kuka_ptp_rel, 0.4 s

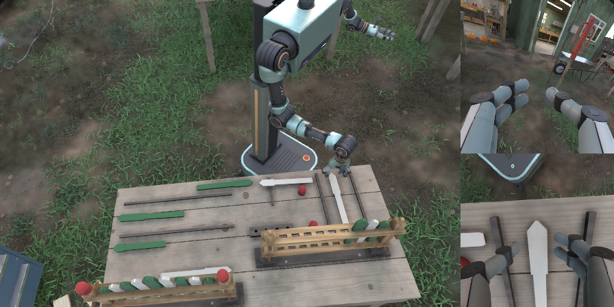R joints 4 -3 98 -3 -102 -45, 438 -216 46, -1 1 -100, 71 71 0, 45, tips 0 -32 145, 12 31 146, -12 31 146. L joints -58 60 60 -120 -59 -52, 226 742 137, 94 28 -19, 32 -91 24, 24, tips 0 21 146, 12 -20 147, -12 -20 146. Torso joints 752. Base. Camera 623 -1018 1323, -42 38 -82, 75 66 -8

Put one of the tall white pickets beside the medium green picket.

R: PTP_REL {A1 -0.32, A2 0.14, A3 -4.42, A4 0.18, A5 4.73, A6 0.24}
R: GRIP(46.4)
L: GRIP(24.5)
